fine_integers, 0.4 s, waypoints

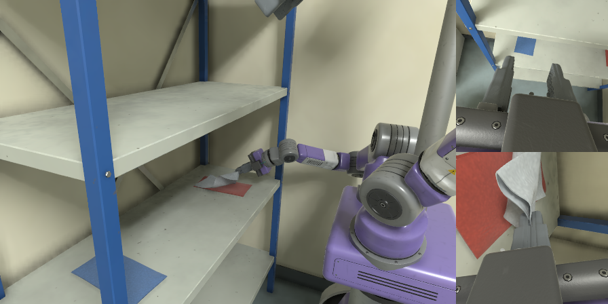R 557 -275 693, 86 3 -51, 51 2 86, 3. L 247 362 1233, 74 -2 -67, -3 -100 0, 43. Camera 96 833 1179, 40 -86 -32, -90 -43 2
55714,-27486,69272,15666,16235,9260,276,24730,36205,123330,28584,-492,12730,4308

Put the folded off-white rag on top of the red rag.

53674,-26747,65812,16388,16955,8548,0,24730,36218,123333,28581,-488,12736,4308
